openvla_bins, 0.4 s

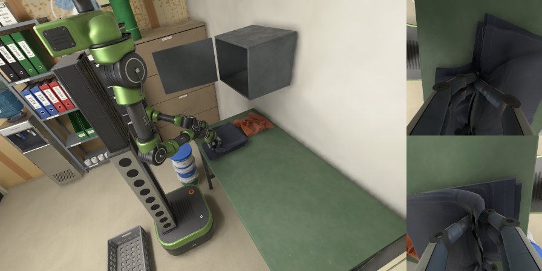R 95 79 1280, 43 62 65, -84 54 3, 0, tips 0 -8 146, 12 9 146, -12 8 147. L 43 12 1378, 43 62 66, 81 -59 4, 0, tips 0 9 146, 12 -5 147, -12 -5 147. Base. Camera 935, -18 -76 -63

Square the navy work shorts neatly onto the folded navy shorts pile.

120 133 124 132 131 123 0 128 128 128 128 128 128 128 128 128 120 133 125 129 132 123 0 128 128 128 128 128 128 128 128 128 128 128 128
